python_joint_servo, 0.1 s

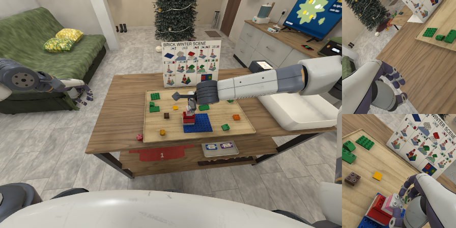R joints 107 29 -118 116 54 -63 93, 526 -60 919, 1 0 -100, 99 13 1, 16, tips 17 25 107, 19 67 108, 6 45 63, -10 43 56, -22 42 51. L joints 62 95 -59 116 84 -56 15, 468 429 991, 0 0 -100, -99 17 0, 16, tips 15 -31 124, 24 -62 126, 6 -62 125, -10 -40 66, -22 -39 60. Torso joints 659. Base. Head 5 51. Camera 125 6 1364, 62 6 -78, 9 -100 0
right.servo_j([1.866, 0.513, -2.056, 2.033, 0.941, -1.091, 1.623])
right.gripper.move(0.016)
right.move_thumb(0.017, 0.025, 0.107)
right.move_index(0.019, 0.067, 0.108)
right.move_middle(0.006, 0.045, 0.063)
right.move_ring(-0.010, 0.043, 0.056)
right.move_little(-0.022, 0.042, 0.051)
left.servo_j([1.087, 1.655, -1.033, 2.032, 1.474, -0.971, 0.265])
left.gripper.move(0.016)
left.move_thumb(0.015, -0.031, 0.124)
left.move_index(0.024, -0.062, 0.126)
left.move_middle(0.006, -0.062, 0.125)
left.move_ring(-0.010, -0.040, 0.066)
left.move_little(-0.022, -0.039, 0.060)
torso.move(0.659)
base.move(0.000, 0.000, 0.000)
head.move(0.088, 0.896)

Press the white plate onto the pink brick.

right.servo_j([1.866, 0.521, -2.057, 2.050, 0.934, -1.096, 1.630])
right.gripper.move(0.001)
right.move_thumb(0.018, 0.039, 0.101)
right.move_index(0.020, 0.053, 0.101)
right.move_little(-0.021, 0.041, 0.052)
left.servo_j([1.088, 1.657, -1.032, 2.034, 1.475, -0.971, 0.265])
left.move_thumb(0.015, -0.032, 0.124)
left.move_middle(0.006, -0.063, 0.126)
left.move_little(-0.021, -0.039, 0.060)
